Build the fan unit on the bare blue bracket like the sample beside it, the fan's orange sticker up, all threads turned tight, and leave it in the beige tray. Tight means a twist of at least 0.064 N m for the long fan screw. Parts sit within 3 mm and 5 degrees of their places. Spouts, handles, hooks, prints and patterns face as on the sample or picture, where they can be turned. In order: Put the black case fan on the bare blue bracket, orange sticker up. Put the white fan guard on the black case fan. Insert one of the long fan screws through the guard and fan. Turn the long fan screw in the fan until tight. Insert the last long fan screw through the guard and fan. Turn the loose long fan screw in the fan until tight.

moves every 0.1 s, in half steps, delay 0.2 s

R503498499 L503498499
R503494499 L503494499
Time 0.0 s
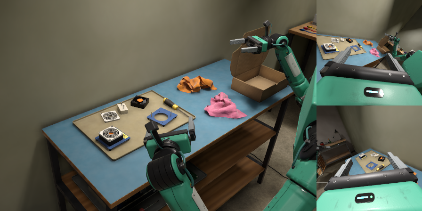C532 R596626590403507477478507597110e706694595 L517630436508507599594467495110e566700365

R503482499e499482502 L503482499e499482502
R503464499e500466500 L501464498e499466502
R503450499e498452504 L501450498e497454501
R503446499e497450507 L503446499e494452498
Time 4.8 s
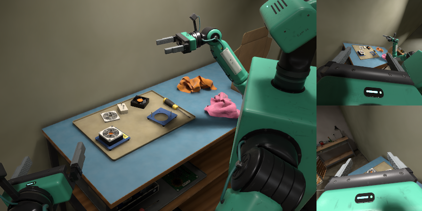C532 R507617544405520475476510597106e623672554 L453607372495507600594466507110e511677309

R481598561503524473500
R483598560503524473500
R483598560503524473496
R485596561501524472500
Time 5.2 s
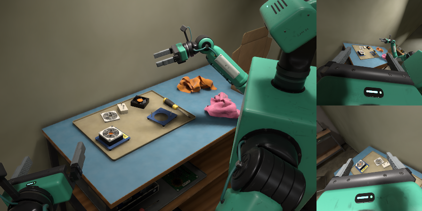C532 R503636556407536489492511599104e627672553 L453607372495507600594466507110e511677309

R485596561501524472500
R486596559503522473500
R486596559503522473496
R486596559503524473500
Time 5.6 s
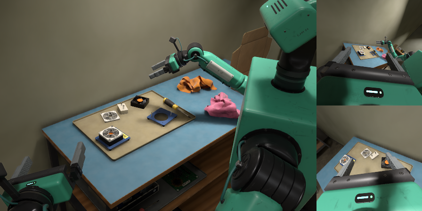C532 R499657569416554504511509599100e627670555 L453607372495507600594466507110e511677309

R485594557503524473500
R484584548502522475500
R486572538502518479500
R484562528501510487500
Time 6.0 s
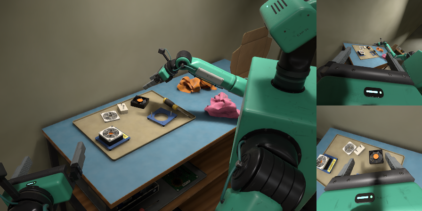C532 R495680582432571519530503595096e619669557 L453607372495507600594466507110e511677309

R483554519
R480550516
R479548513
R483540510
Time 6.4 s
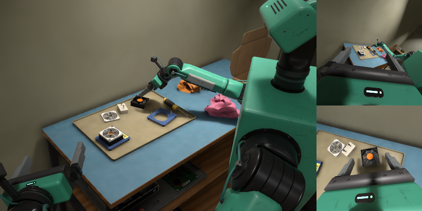C532 R491691586438575522534500594096e615671557 L453607372495507600594466507110e511677309

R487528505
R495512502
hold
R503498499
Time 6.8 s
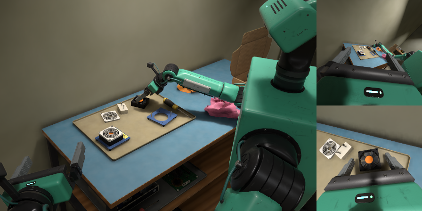C532 R488699588437575522534500594096e611674555 L453607372495507600594466507110e511677309

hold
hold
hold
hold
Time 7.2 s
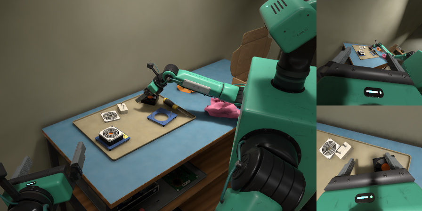C532 R488700588437575522534500594096e611674555 L453607372495507600594466507110e511677309

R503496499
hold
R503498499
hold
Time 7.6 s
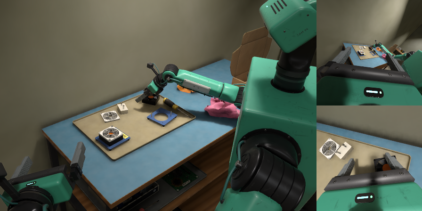C532 R488699588437575522534500594096e611674555 L453607372495507600594466507110e511677309

hold
R509498504
R517500511
R530502521500498500500
R539504530500496500500
R544506534501496498500
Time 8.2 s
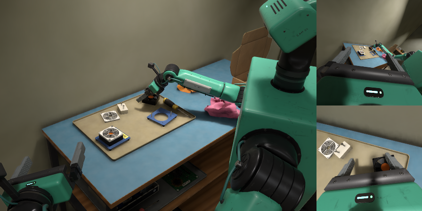C532 R489700589437575522534500594096e613673555 L453607372495507600594466507110e511677309

R541510532501496498500
R528520521
R514530508
R506530502
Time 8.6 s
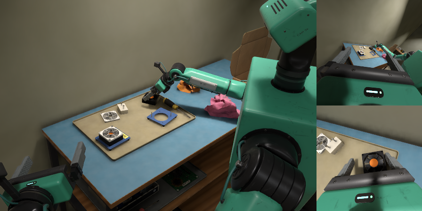C532 R498702596437575521531500595096e620669557 L453607372495507600594467507110e511677309

R502522501
R501510498e495512491
hold
hold
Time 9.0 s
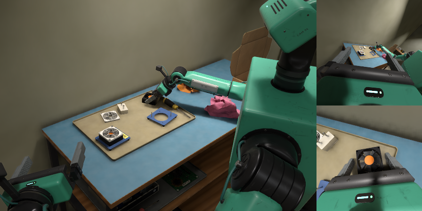C532 R499708597437575521531500595096e621671556 L453607372495507600594466507110e511677309

hold
R503498499500500500494
hold
R502498501500500500494
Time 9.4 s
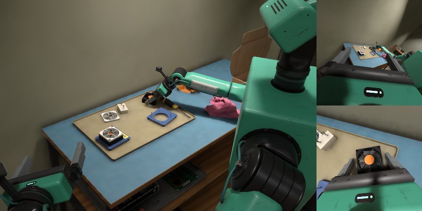C532 R499708597437575521531500595096e621672555 L453607372495507600594466507110e511677309

R500498500
R501498498500500500494
hold
R503498499500500500494
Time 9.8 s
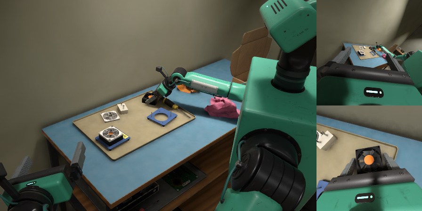C532 R499708597438575521531500595079e621672555 L453607372495507600594466507110e511677309

hold
R502498501500500500494
hold
R501496498
